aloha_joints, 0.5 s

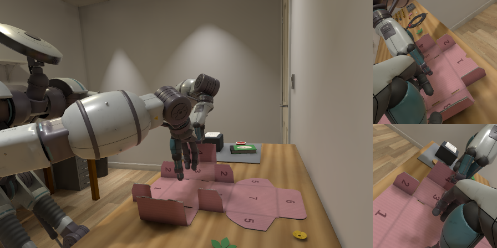R joints 109 36 -72 87 103 -71 -43, 784 -44 86, 1 1 -100, 2 100 1, 67, tips 22 16 153, 30 104 155, 6 101 154. L joints 110 40 -67 86 103 -82 -47, 782 125 121, 1 8 -100, 2 100 8, 21, tips 24 -29 133, 25 -87 135, 8 -54 92. Torso joints 364. Base. Camera 1033 -728 351, -32 93 -16, 95 32 -6
[1.921, 0.691, -1.171, 1.504, 1.796, -1.429, -0.813, 0.18, 0.024, -0.029, 0.133, 0.025, -0.087, 0.135, 0.008, -0.054, 0.092, 1.908, 0.628, -1.250, 1.517, 1.802, -1.243, -0.742, 0.56, 0.022, 0.016, 0.153, 0.030, 0.104, 0.155, 0.006, 0.101, 0.154, 0.364, 0.000, 0.000, 0.000]

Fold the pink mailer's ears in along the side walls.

[1.935, 0.589, -1.134, 1.495, 1.809, -1.395, -0.723, 0.18, 0.024, -0.029, 0.133, 0.026, -0.087, 0.135, 0.008, -0.054, 0.093, 1.974, 0.591, -1.208, 1.239, 1.893, -1.410, -0.922, 0.56, 0.021, 0.015, 0.153, 0.030, 0.102, 0.155, 0.006, 0.101, 0.154, 0.364, 0.000, 0.000, 0.000]
